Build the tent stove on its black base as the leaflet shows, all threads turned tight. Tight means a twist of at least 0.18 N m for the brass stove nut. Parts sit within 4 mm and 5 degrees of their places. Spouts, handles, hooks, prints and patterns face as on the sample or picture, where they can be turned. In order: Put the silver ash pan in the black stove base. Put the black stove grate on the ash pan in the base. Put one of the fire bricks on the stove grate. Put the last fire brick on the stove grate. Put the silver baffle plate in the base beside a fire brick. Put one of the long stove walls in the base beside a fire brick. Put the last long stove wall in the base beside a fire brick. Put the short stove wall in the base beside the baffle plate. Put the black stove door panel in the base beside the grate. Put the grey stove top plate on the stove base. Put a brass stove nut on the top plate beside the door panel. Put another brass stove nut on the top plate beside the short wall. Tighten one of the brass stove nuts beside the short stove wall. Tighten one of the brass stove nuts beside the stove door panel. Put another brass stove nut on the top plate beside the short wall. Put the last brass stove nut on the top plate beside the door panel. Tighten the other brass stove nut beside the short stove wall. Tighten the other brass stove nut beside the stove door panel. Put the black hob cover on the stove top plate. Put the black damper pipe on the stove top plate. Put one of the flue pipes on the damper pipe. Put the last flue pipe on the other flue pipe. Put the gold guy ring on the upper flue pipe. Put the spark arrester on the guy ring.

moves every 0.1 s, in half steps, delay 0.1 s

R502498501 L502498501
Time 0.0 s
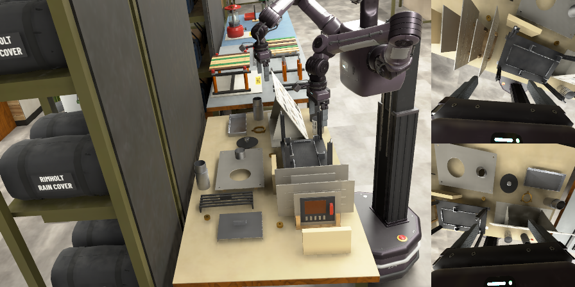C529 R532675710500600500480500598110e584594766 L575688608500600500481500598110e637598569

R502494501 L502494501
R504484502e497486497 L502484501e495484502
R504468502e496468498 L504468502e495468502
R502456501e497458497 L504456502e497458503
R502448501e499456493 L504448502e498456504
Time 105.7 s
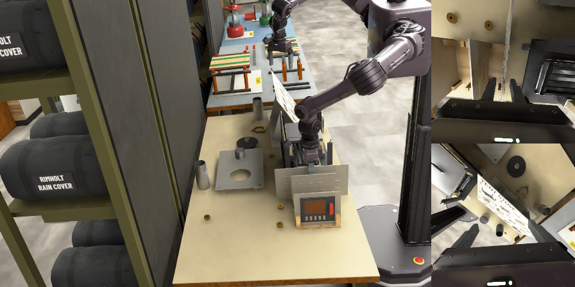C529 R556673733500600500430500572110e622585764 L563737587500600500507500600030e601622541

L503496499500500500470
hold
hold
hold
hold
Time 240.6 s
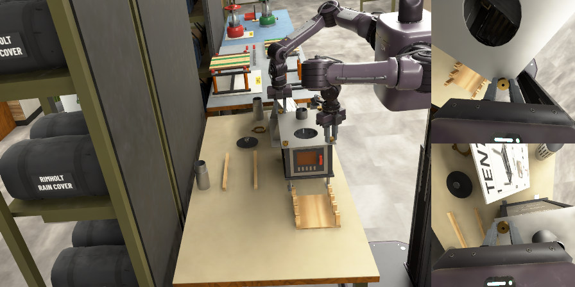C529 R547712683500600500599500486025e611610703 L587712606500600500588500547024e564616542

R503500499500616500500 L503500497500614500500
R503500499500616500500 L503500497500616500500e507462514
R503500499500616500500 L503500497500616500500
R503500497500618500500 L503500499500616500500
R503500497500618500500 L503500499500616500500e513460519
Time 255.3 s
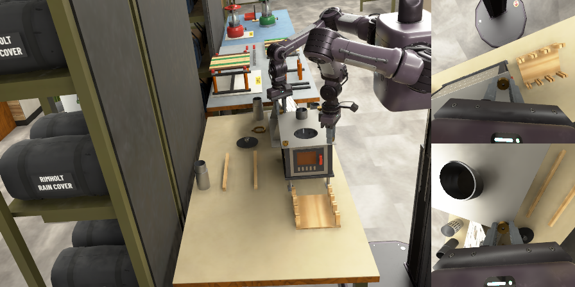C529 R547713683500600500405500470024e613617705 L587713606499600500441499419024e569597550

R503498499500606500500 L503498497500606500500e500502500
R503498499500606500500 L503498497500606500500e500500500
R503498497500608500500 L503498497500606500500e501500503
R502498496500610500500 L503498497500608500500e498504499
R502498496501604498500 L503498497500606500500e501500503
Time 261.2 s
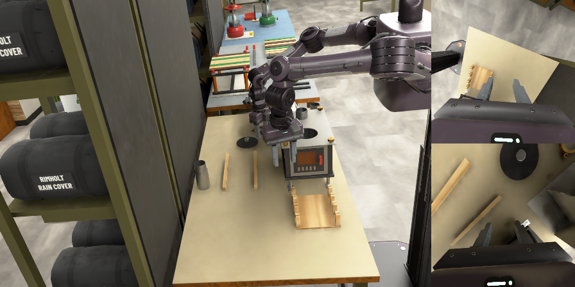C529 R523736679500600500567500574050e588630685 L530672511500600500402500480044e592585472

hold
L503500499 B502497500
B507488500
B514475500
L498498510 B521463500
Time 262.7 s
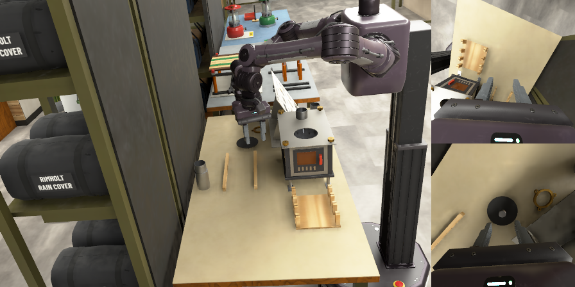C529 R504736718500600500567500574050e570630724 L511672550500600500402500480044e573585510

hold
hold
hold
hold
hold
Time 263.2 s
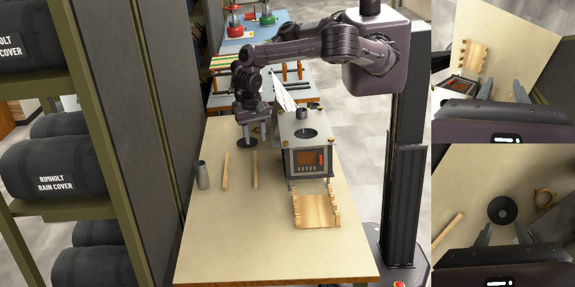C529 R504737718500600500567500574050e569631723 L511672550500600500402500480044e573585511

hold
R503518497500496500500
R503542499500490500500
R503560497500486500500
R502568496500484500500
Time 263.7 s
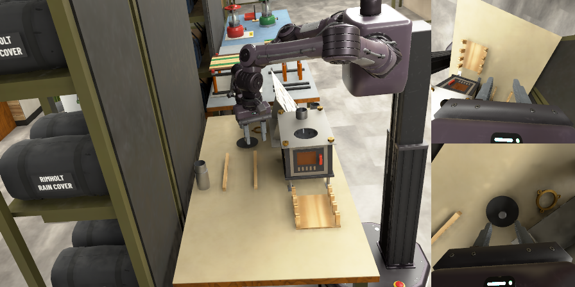C529 R504743718500600500563500577050e568633721 L511672550500600500402500480044e573585511

R503562497500486500500
R503546497501488503500
R505522498
R504504500
hold
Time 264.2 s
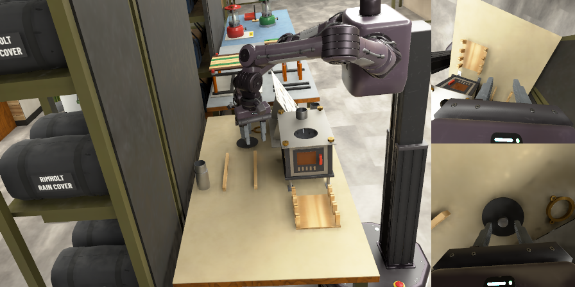C529 R504756717500600500555500583050e566642714 L511672550500600500402500480044e573585511

hold
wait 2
R504498500
R505498502
hold
hold
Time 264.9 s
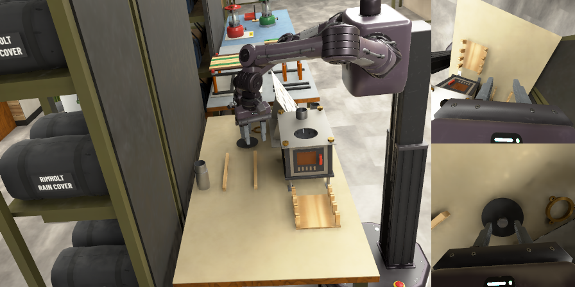C529 R504756718500600500555500583050e566642714 L511672550500600500402500480044e573585511

hold
R503514497
R502532496
R503536499
R503528499
R503514497
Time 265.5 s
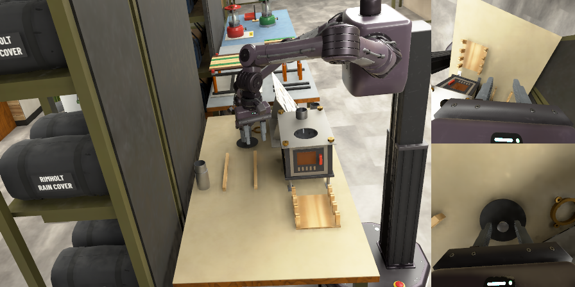C529 R504762717500600500555500583050e565647708 L511672550500600500402500480044e573585511

hold
R506496501
R506496501500500500460
R504496500500500500460
R505496498500500500460
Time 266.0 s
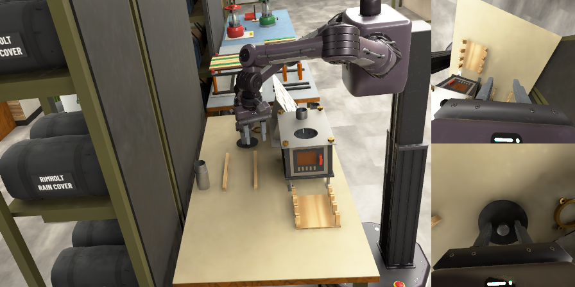C529 R504764717500600500555500583050e564649705 L511672550500600500402500480044e573585511

hold
hold
R504498500500500500461
hold
hold
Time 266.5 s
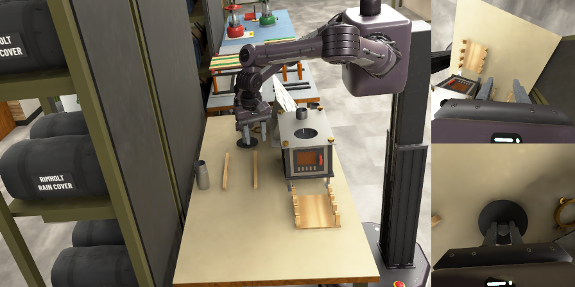C529 R504764717500600500555500583025e564649705 L511672550500600500402500480044e573585511

hold
hold
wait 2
R504474500500498500500
R504444500500492500500
R505408498499478502500e509426568
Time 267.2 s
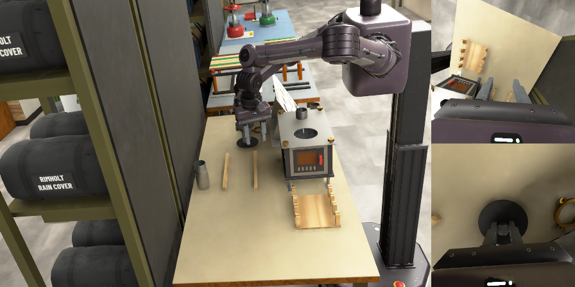C529 R504763717500600500555500584025e564648707 L511672550500600500402500480044e573585511

R509382491500466500500e511412564
R512370483500458500500e514414552
R513370471498456499500e512422538
R516376454498456499500e512430523 Le493502506
R519388438501454498500e508440512 Le493500506
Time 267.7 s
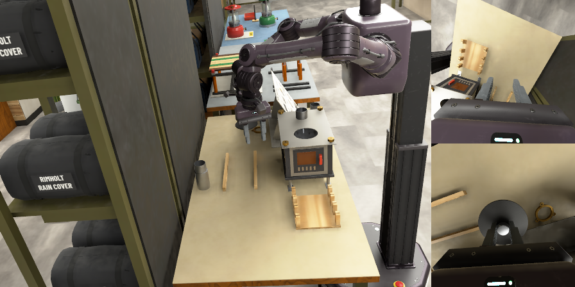C529 R505732714500600500525500597025e570625725 L511672550500600500402500480044e573585511

R526404417500454500500e501452503 Le492498508
R533424401500456500500e493464490
R538446390500456500500e484474482
R542464381498454499500e476482474
R552472383500454500500e473488468
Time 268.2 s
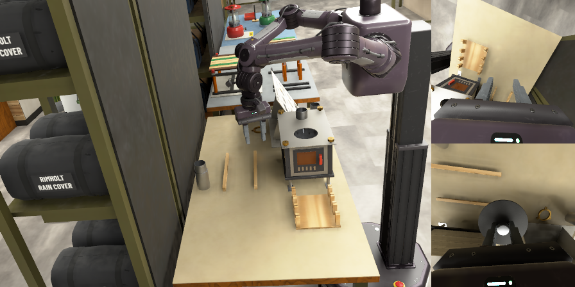C529 R513709690500600500482500598025e571612727 L511672550500600500402500480044e573585511

R558474388500456500500e471484463
R567472394498456499500e473468462
R578472399498456499500e474468460
R587474407500456500500e476478461
R593474414500456500500e476480456
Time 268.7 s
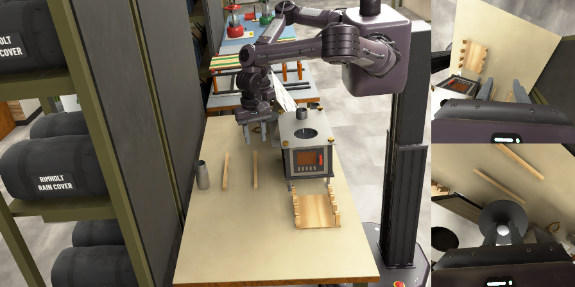C529 R530702659500600500442500581025e565606718 L511672550500600500402500480044e573585511

R598478421498456499500e478466451
R601482425498456499500e476468441
R602494427501456498500e469488432
R594510432501458498500e466506428
R567528453498466499500e474520445
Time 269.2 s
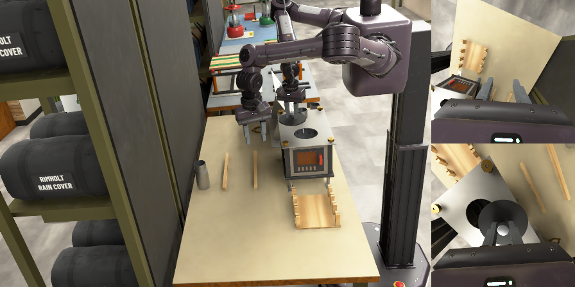C529 R557698637500600500413500549025e558599703 L511672550500600500402500480044e573585511

R537538475498476499500e483526460
R517526492498488499500e492518483
Re498506495
R503498503
hold
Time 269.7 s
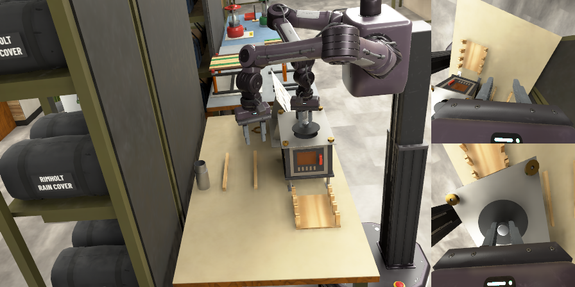C529 R567705629500600500405500532025e553603694 L511672549500600500402500480044e573585511

hold
R500500500
R498506499
R500512500
R501516503
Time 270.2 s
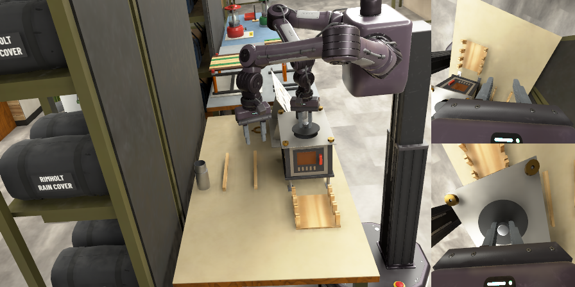C529 R566707629500600500405500532025e553604694 L511672549500600500402500480044e573585511

R503518503
R504516502
R504508502
R503502503
hold
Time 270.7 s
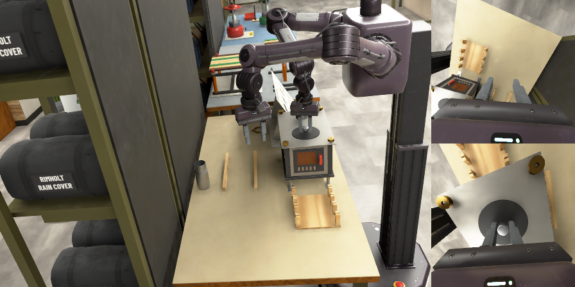C529 R566711629500600500405500532025e552607693 L511672549500600500402500480044e573585511

hold
R503500503500500500519
hold
hold
hold
hold
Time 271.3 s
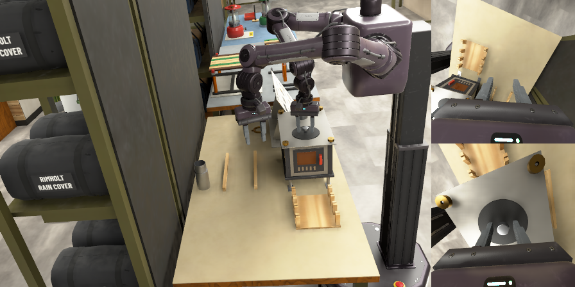C529 R566711629500600500405500532044e552608693 L511672550500600500402500480044e573585511

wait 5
R501500503
hold
hold
hold
R503480503
R503460503500498500532
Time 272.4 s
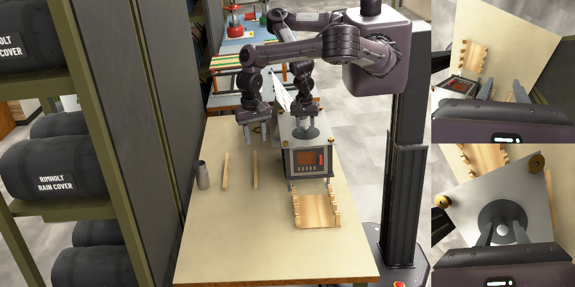C529 R566711629500600500405500532044e552608693 L511672549500600500402500480044e573585511

R501440503500496500500e511456509
R502430501500494500500
R502436501500492500500
R504450502500492500500
R504472502
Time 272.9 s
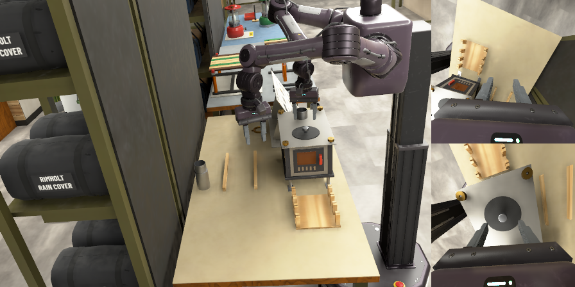C529 R566695629500600500404500527074e555597696 L511672549500600500402500480044e573585511

hold
hold
hold
hold
B500500497
B501499489
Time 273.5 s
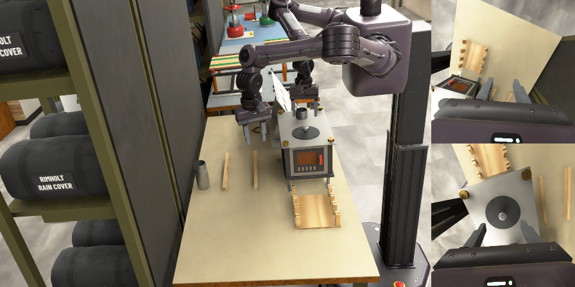C529 R566693629500600500403500526076e556595697 L511672549500600500402500480044e573585511

B503499478
R500500504500500500500 B505498467
B506497457
B506496448
B507496440
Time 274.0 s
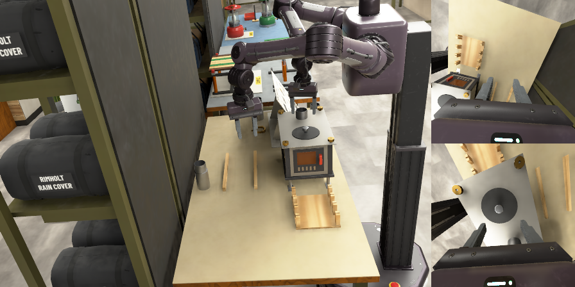C529 R566693637500600500406500535076e563595705 L503672563500600500400500490044e561585519

B508495434
B509495429
B509495426
B509495425
B509495425
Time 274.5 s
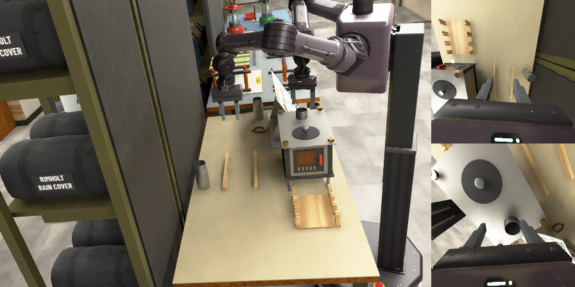C529 R570693659500600500419500558076e584595725 L490672604500600500401500516044e534585546

B509495427
B508495431
B508495436
B507496443
B506497452
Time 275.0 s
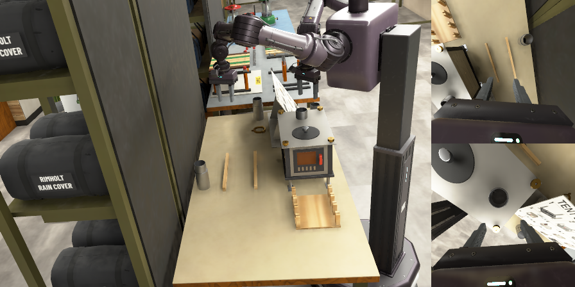C529 R578693678500600500436500577076e611595739 L487672644500600500409500541044e514585581

B505498461
B504498471
B502499482
hold
hold
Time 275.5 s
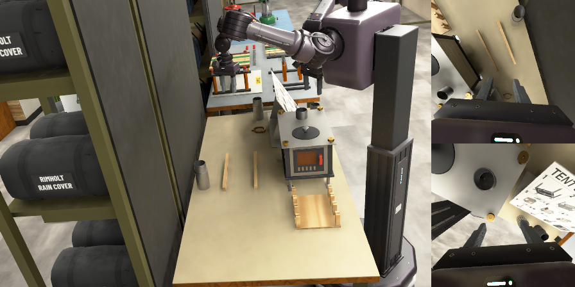C529 R586693689500600500449500586076e626595743 L491672670500600500416500554044e508585599

hold
hold
hold
hold
hold
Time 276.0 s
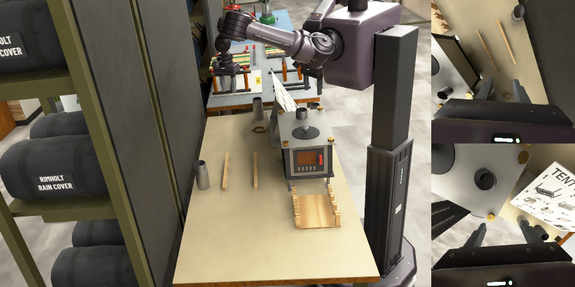C529 R586693688500600500449500586076e626595743 L491672670500600500416500555044e508585599

hold
hold
R508510521
R513522550
R520534574
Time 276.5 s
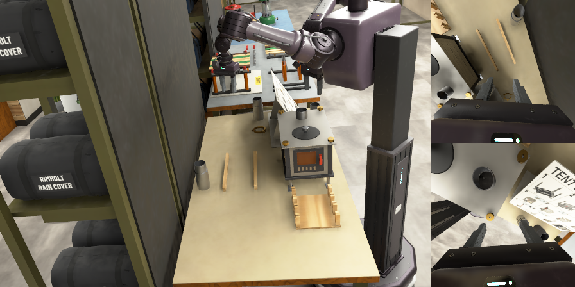C529 R586693689500600500449500586076e628596744 L491672670500600500416500555044e508585599

R523542591
R525546601
R526548604e566520518
R525550603e560514513
R524548605e556524512
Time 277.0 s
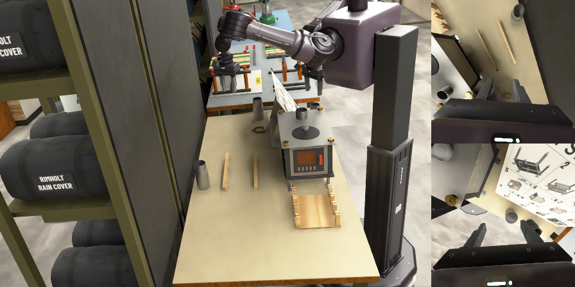C529 R592706716500600500449501586076e646602752 L491672670500600500416500555044e508585599

R524548605e558542513
R524550605e544546509
R525552603e537544505
R523556600e521540503
R522564589e508546501
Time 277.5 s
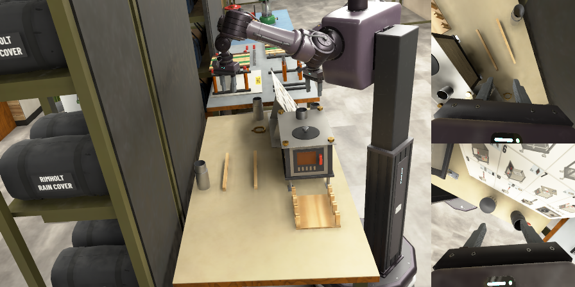C529 R598720745500600500449501586076e661612755 L491672670500600500416500555044e508585599

R516570573e497550501 Le499504506
R511566544
R504552519
R500530504
hold
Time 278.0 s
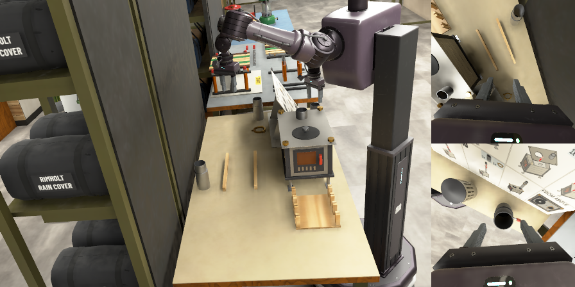C529 R602738763500600500449501586076e660623754 L491672671500600500416500555044e508585599

hold
hold
R503498499
hold
R501506498500498500500
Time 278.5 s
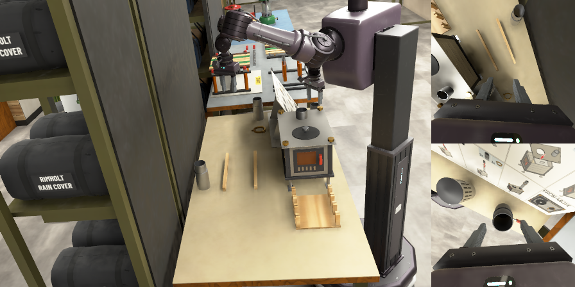C529 R602740763500600500449500586076e660624754 L491672670500600500416500555044e508585599

R501522498500496500500
R503536499500496500500
R503544499
R503540499
R501532498
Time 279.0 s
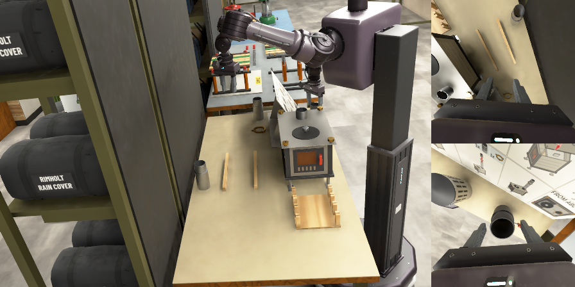C529 R602748763500600500447500585076e657628754 L491672670500600500416500555044e508585599

R501520498
hold
hold
R501498498500500500460
R503500499500500500460
R503500499500500500460
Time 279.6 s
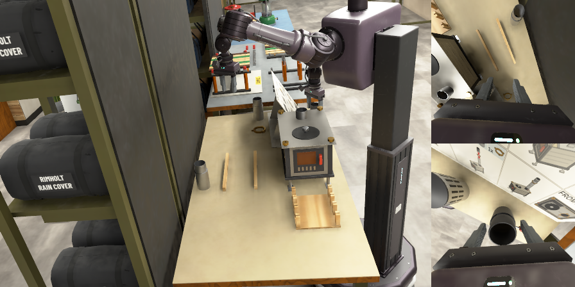C529 R602752763500600500447500585076e656631753 L491672670500600500416500555044e508585599

R503498499500500500460
R501498498502500501460
R501498498502500501490
R501498498500500500490
R501498498500500500490
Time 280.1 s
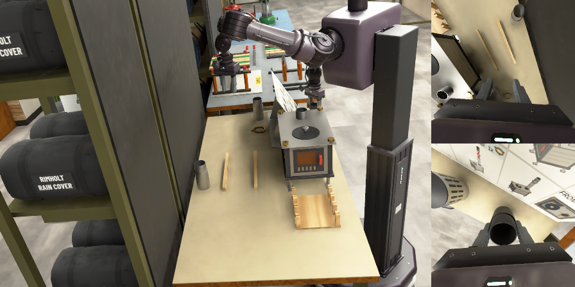C529 R602752763500600500447500585052e656631753 L491672670500600500416500555044e508585599

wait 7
R501496498
hold
hold
R501498498
hold
R501494498
R501476498500496500500
R502456496500486500500
R498438486500458500500
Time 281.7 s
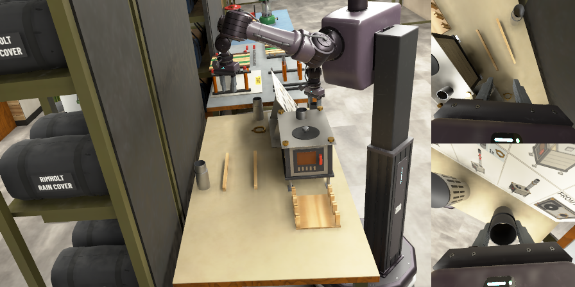C529 R602750763500600500446500584052e656630753 L491672670500600500416500555044e508585599

R492428473500428500500
R485426454500410500500
R481428439498402499500e497468501
R477432429498398499500e493478501
R476438426500396500500
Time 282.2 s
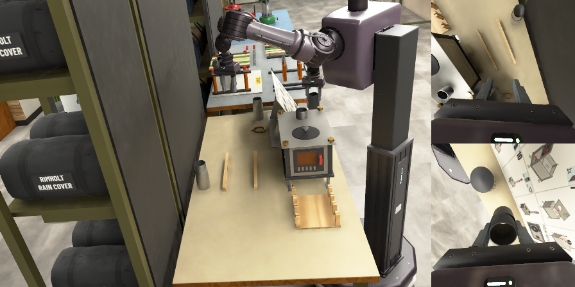C529 R598731753500600500405500531052e659619755 L491672670500600500416500555044e508585599

R475442423500396500500
R474444421500398500500
R473448418500396500500e449460493
R473448418498396499500e444456488
R474448421498398499500e446456485
